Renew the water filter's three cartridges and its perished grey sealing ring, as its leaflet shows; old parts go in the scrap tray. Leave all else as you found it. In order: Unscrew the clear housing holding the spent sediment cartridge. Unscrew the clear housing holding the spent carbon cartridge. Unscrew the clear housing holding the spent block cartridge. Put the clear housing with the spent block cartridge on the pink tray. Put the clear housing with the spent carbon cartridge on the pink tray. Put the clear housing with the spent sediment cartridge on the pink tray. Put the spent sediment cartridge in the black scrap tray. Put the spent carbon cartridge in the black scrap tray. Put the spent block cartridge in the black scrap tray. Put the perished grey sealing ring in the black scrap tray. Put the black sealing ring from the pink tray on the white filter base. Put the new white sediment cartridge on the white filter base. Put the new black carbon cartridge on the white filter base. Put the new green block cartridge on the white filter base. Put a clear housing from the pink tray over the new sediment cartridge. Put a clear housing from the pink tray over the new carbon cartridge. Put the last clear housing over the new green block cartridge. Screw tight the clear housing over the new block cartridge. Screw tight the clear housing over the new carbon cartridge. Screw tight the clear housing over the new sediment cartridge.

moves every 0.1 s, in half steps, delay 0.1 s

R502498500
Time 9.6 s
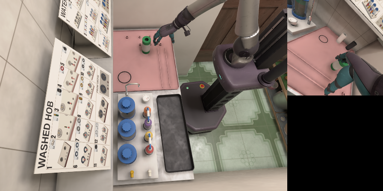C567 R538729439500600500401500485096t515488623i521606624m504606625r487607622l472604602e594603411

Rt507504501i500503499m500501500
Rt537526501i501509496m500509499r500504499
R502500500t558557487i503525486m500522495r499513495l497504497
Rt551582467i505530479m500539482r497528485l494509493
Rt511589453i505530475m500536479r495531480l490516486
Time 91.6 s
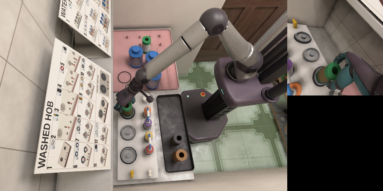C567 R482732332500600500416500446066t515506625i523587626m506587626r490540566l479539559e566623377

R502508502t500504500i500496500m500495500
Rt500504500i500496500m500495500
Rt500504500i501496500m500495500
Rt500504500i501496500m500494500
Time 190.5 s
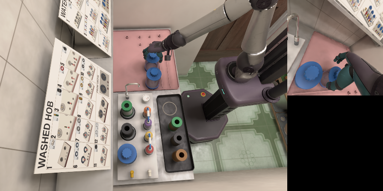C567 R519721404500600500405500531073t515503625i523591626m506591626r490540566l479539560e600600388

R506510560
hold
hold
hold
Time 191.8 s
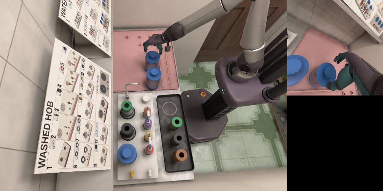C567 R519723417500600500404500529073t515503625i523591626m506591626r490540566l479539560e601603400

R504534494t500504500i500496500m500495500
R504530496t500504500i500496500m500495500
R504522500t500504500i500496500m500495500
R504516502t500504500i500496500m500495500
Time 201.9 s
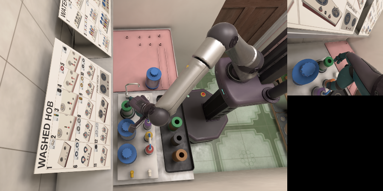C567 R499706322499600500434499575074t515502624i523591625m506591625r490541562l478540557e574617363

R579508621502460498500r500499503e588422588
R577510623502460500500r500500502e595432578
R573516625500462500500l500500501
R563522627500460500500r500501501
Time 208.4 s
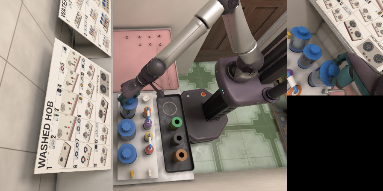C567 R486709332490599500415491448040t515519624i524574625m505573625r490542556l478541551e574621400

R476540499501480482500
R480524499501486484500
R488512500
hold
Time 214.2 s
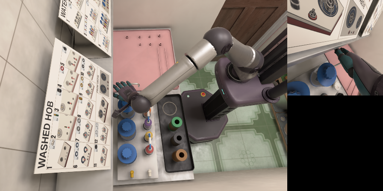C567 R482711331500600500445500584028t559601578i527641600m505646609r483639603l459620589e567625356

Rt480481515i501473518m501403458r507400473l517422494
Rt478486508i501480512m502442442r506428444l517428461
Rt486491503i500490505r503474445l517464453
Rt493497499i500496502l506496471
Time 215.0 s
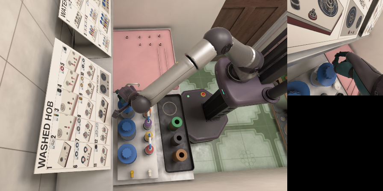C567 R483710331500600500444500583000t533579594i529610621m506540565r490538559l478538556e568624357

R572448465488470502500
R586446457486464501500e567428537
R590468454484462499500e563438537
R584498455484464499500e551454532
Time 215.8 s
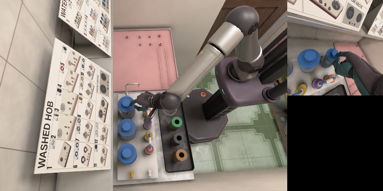C567 R504710319501599486421509560000t533579595i529610621m506540564r490538559l478538554e582609364

R504544502
hold
hold
R502498502
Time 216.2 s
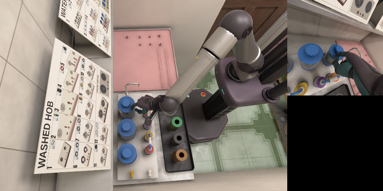C567 R505718318502599485420511559000t533579595i529610621m506540564r490538559l478538554e579612363

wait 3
R502500502
R502506502
R502516502
R502520502
R498520500
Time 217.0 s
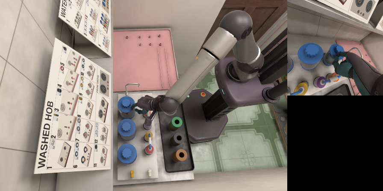C567 R505719318502599485420511559000t533579595i529610621m506540564r490538559l478538554e578613362

R468516493
R434514489
R413510512
R418510547i500502499
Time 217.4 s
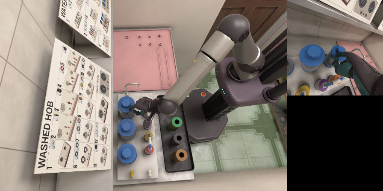C567 R499720316500599486420509559000t533579595i529608622m506540564r490538559l478538554e573617360

R453508580498502496500
R494506594
R541506584
R576504559
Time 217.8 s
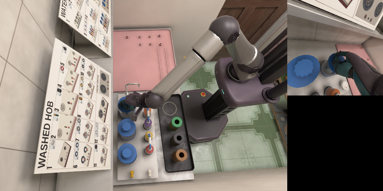C567 R490721325501599486420509559000t533579595i532613620m506540564r490538559l478538554e572618364

R592504512i496496502
R585504467
R553506432i497495502
R514506414i498493503
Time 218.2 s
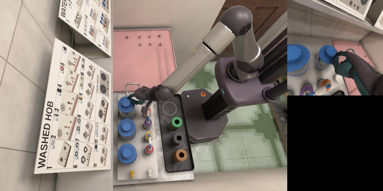C567 R502721331501599485420509560000t533579595i529615619m506540564r490538559l478538554e580611366

R467508423i500492503
R432508445i501492503
R416510491i504494502
R420510537i502497501
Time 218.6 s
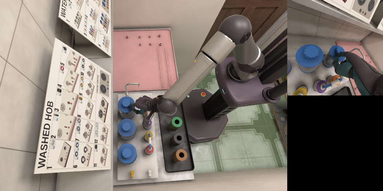C567 R500721318500599486421509560000t533579595i525608622m506540564r490538559l478538554e576615359

R453508576i503498501
R492508596
R540506588i499499500
R577506563i497497501
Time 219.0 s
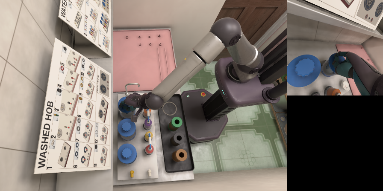C567 R490721327501599486420509559000t533579595i534611621m506540564r490538559l478538554e574616364

R594504512i496494502
R585506465i496493503
R551506430
R514506412i497493503
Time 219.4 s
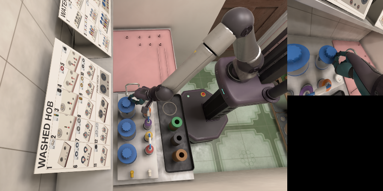C567 R502722331501599485420509560000t533579595i530612620m506540564r490538559l478538554e580611364

R465508417
R431508435i501494502
R410510486
R412508538
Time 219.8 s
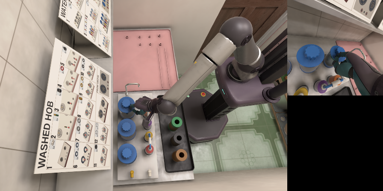C567 R500721317500599486421509560000t533579595i525608622m506540564r490538559l478538554e577615357

R447508584i502497501
R490508608i503498500
R546508598
R587506570i500501500
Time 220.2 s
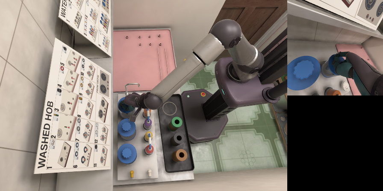C567 R489722328501599486420509560000t533579595i530606622m506540564r490538559l478538554e574616362

R608506512i499499501
R600506464i498499501
R561504420i497498501
R516506399
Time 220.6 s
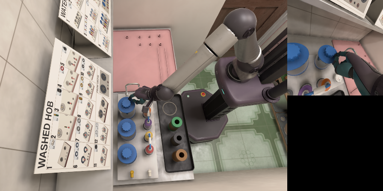C567 R503722331501599485420509560000t533579595i530611621m506540564r490538559l478538554e582610362

R460506408
R421506437i500495502
R402506490
R406508540
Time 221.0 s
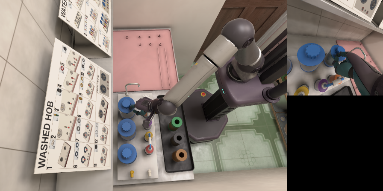C567 R500722317501599486421509561000t533579595i526611621m506540564r490538559l478538554e578615355

R442508586i503498500
R487510610i504501500
R544510600i502505498
R581506577i497505499
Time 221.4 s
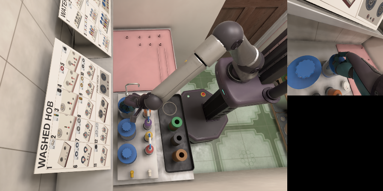C567 R489722324500599486420509559000t533579595i533602623m506540564r490538559l478538554e574618358

R578502543i494501500
Ri495499501
Ri496499501
Ri496498501
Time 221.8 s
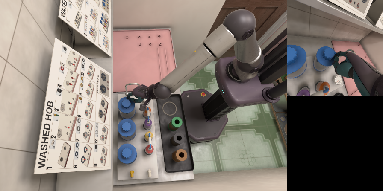C567 R500722334501599485420510559000t533579595i531612621m506540564r490538559l478538554e581611362

R504502504i496497501
hold
R504482502
R506450502i496496501
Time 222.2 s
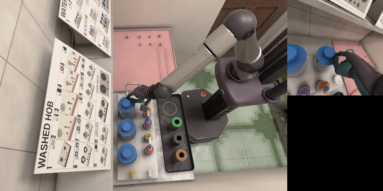C567 R500722334501599485420510559000t533579595i529612620m506540564r490538559l478538554e581611362

R514422491
R529410475i501500500
R540442462i502502500
R540498460
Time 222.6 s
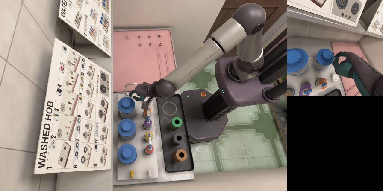C567 R503709331502599485420510560000t533579595i527609621m506540564r490538559l478538554e588605364

R531546469i501501500
R519568483i501500500
R508556494
R504534500
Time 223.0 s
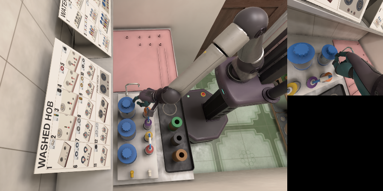C567 R507717327502599485421511560000t533579595i529610621m506540564r490538559l478538554e587607360

hold
hold
hold
R502500502
R502508502
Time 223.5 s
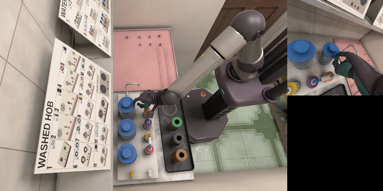C567 R507720326502599485421511560000t533579595i529610621m506540564r490538559l478538554e585608359

R502516502
R502520502
R500520496
R491516464
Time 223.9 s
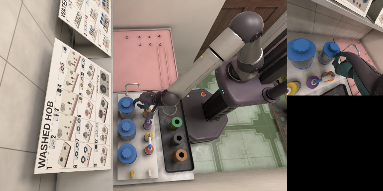C567 R507722326502599485420510560000t533579595i528610621m506540564r490538559l478538554e584609358

R477512433
R441506426
R412504450i503495502
R402504504i503494502
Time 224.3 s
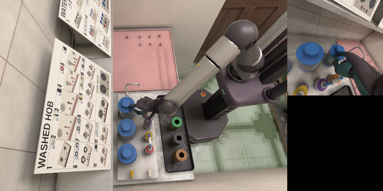C567 R501722317500599486421509561000t533579595i525613620m506540564r490538559l478538554e581613353

R414506556i504495502
R456508596
R503508612i503501500
R558508594i500503499
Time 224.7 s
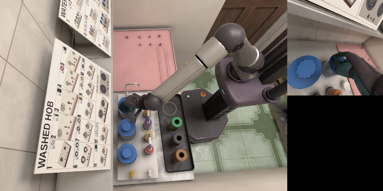C567 R489722326500599486420509559000t533579595i534606622m506540564r490538559l478538554e575617357

R596506560i498502499
R608504500i497499500
R594504448i496498501
R550504410i496497502
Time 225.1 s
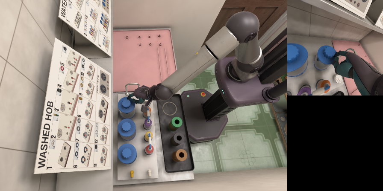C567 R504723331501599485420509560000t533579595i533612620m506540564r490538559l478538554e584609358

R500506396i496497502
R447506416i496495502
R412506448i498493503
R402506504i500492503
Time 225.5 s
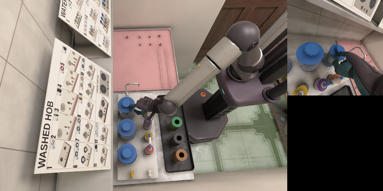C567 R499722316500599486421509560000t533579595i524611621m506540564r490538559l478538554e579615350

R414508555i501495502
R456510594i502498501
R500512608i503503499
R518514591i502509497
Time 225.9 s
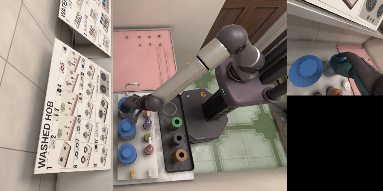C567 R490721323500599485418509557000t533579595i533594625m506540564r490538559l478538554e576617355

R517512573i499512497
Ri492513497
R506508552i486514498
Ri482516497
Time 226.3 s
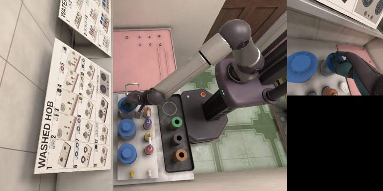C567 R491722326501599485416509554000t533579595i547596623m506540564r490538559l478538554e577615357

Ri477517498
R500488546i473519497
R505454514i480507498
R516418493i487503498
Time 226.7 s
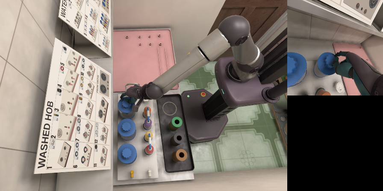C567 R491721334502599486420510559000t533579595i523615619m506540564r490538559l478538554e578614360

R531392483i502497501
R553402480i505495503
R573434473i507495503e560458510
R575488471i505497501
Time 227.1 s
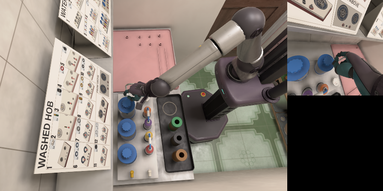C567 R497706330502599485420510560000t533579595i524612620m506540564r490538559l478538554e585608361

R563546477
R541580486
R520584493i501500500
R508562500
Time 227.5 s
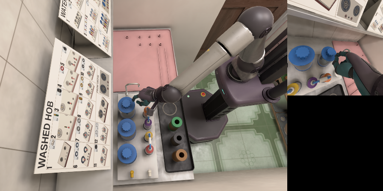C567 R507714326502599485421511560000t533579595i528610621m506540564r490538559l478538554e588606358

R506532502
R504512504
hold
hold
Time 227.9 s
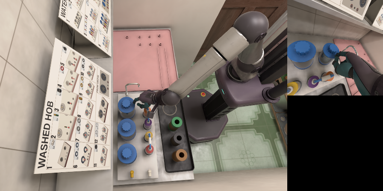C567 R507719326502599485421511560000t533579595i529610621m506540564r490538559l478538554e587608356

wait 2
R500506500
R500514500
R500520500
R500520496
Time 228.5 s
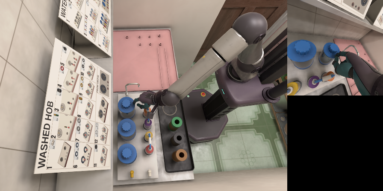C567 R507721326502599485421511560000t533579595i529610621m506540564r490538559l478538554e586609356

R489516466
R473510435
R439510431500500500500
R410508456
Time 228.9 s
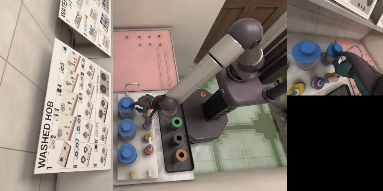C567 R503722318501599486421509560000t533579595i527613620m506540564r490538559l478538554e581613351

R403506512i503496502
R417506563i503496502
R462508601i504498501
R511510611
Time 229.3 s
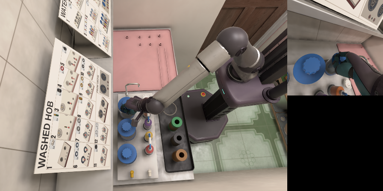C567 R489722323500599486420508560000t533579595i531605623m506540564r490538559l478538554e575618353

R564508591i500503499
R600506552i498502499
R608504492i497499501
R590504442i496497501
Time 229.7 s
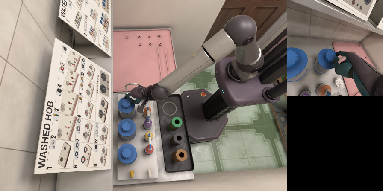C567 R499723334500599486420509560000t533579595i534612620m506540564r490538559l478538554e581612357

R542504408i496496502
R492506398i495495502
R441508420i496494503
R410508456i499493503
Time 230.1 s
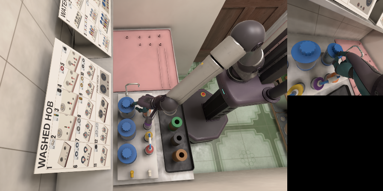C567 R503723318500599486421508561000t533579595i525614620m506540564r490538559l478538554e582613349

R403508512i500492503
R412512556i510498501
R456512596i507500500
R503512610i506504499
